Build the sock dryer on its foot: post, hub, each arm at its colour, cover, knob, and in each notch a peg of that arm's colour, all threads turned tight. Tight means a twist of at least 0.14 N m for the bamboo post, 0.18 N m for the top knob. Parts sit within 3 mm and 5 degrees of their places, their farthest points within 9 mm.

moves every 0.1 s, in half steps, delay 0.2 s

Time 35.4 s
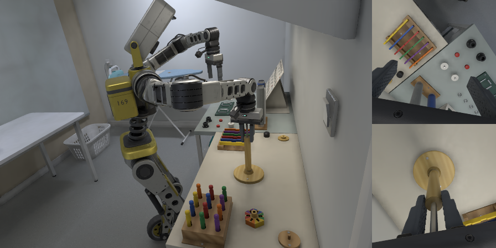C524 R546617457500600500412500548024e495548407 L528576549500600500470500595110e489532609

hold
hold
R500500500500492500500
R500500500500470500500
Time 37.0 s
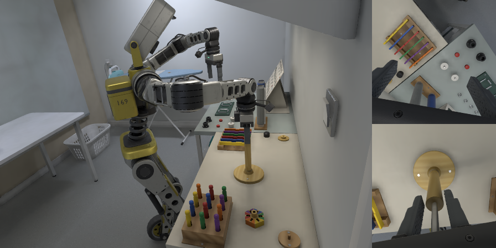C524 R546617457500600500499500400033e496548407 L528576549500600500470500595110e489532609

R500500500500388500500
R499500498500390500500
R500500500500390500500
R500500500500388500500
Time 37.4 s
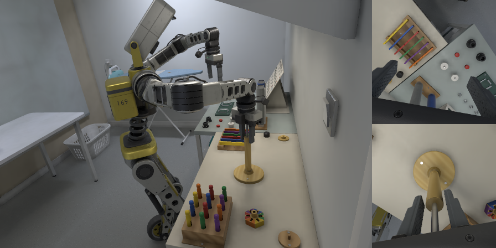C524 R546617457500600500573500432033e495549407 L528576549500600500470500595110e489532609

R500500500500388500500e499504498
R500500500498388501500
R500500500498388501500
R500500500501390502500
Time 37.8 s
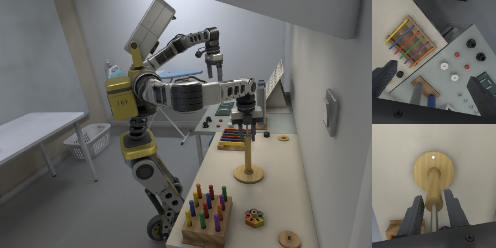C524 R546617457500600500600500509033e496549407 L528576549500600500470500595110e489532609

R500500500501390502500e497506497
R500500500500388500500
R500500500500388500500
R500500500500390500500
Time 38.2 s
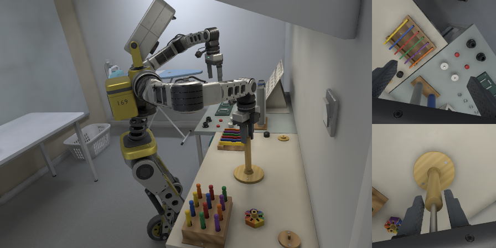C524 R546617457500600500560500580033e496549407 L528576549500600500470500595110e489532609

R500500500500390500500
R500500500500388500500e499504498
R500500500500396500500
R500500500500418500500
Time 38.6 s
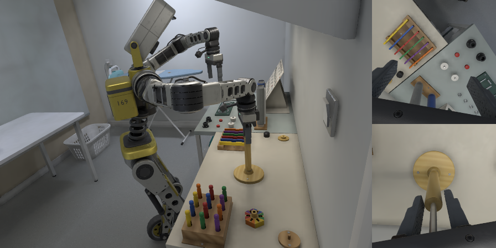C524 R546617457500600500482500598033e495549407 L528576549500600500470500595110e489532609

R500500500500446500500
R500500500500474500500
hold
hold
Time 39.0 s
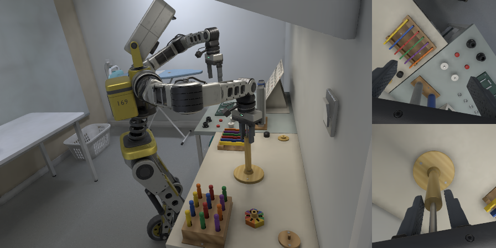C524 R546617457500600500442500582033e495549407 L528576549500600500470500595110e489532608

R500500500500500500467
hold
hold
hold
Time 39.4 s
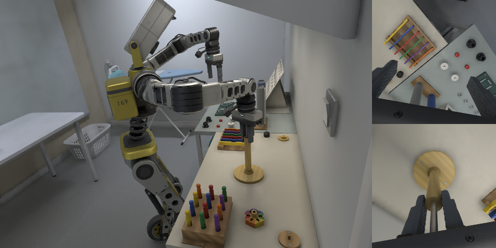C524 R546617457500600500442500581024e495549407 L528576549500600500470500595110e489532608

R500500503500510500500
R500500503500530500500
R498500501500556500500
R498500501500586500500e499504498
R498500501500604500500
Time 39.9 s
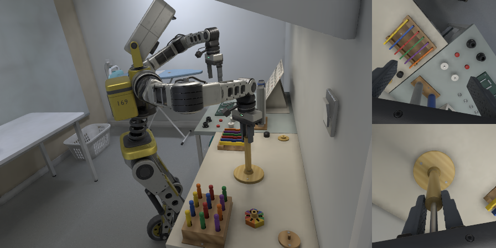C524 R546617457500600500455500589024e495549407 L528576549500600500470500595110e489532608

R498500501500612500500
R500500503500612500500
R500500503500612500500
R498500501500612500500e503506500
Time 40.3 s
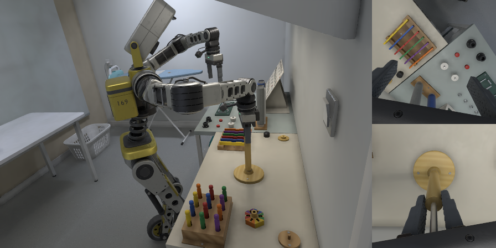C524 R546617457500600500529500596024e496549407 L528576549500600500470500595110e489532608

R498500501500614500500
R498500501500614500500
R500500503500612500500
R500500503500612500500
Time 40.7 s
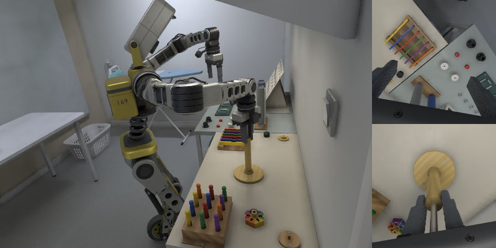C524 R546617457500600500590500543024e496549407 L528576549500600500470500595110e489532609

R500500503500612500500
R500500503500612500500
R500500503500612500500e500504500
R500500503500612500500
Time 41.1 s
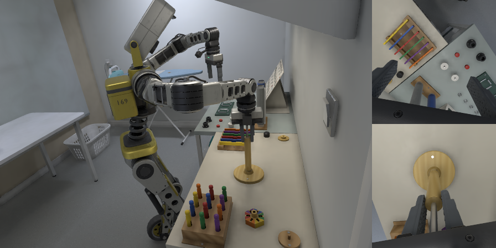C524 R546617457500600500593500462024e496548407 L528576549500600500470500595110e489532609

R500500503500612500500
R500500503500612500500
R501500502500612500500
R501500502500612500500e500498500
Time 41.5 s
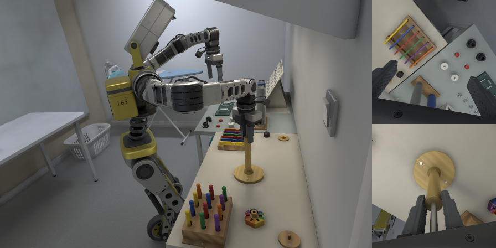C524 R546617457500600500535500406024e495549407 L528576549500600500470500595110e489532609

R500500503500612500500
R500500503500612500500
R501500502500612500500e500500500
R500500500500612500500
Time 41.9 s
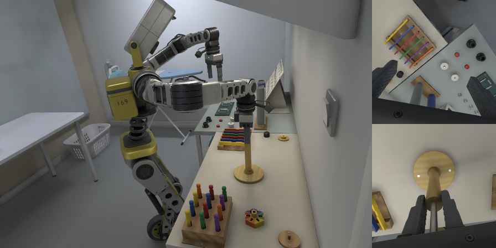C524 R546617457500600500454500411024e495548407 L528576549500600500470500595110e489532609

R500500500500614500500
R500500503500612500500e505500503
R500500503500612500500
R498500501500604500500
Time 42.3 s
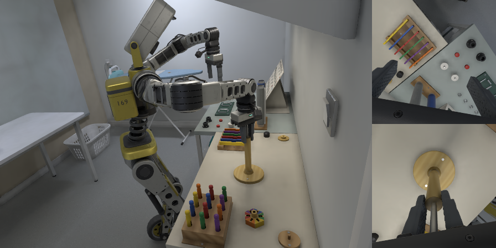C524 R546617457500600500403500475024e495548407 L528576549500600500470500595110e489532609

R500500500500582500500
R500500500500554500500
R500500503500526500500
hold
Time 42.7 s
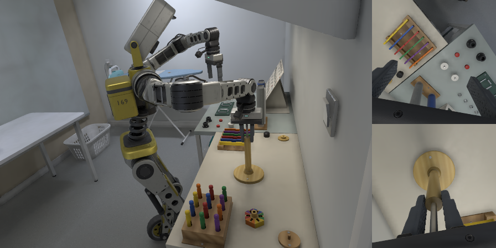C524 R546617457500600500409500542024e495548407 L528576549500600500470500595110e489532609

hold
R500500500500500500510
R500500500500500500509
hold
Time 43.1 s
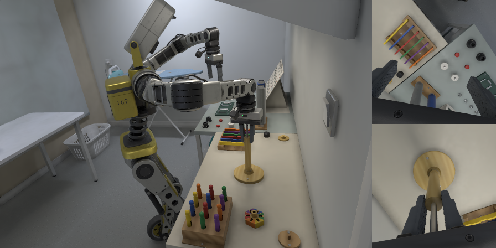C524 R546617457500600500412500548024e496548407 L528576549500600500470500595110e489532609

hold
R500500500500498500500
R500500500500480500500
R500500500500458500500
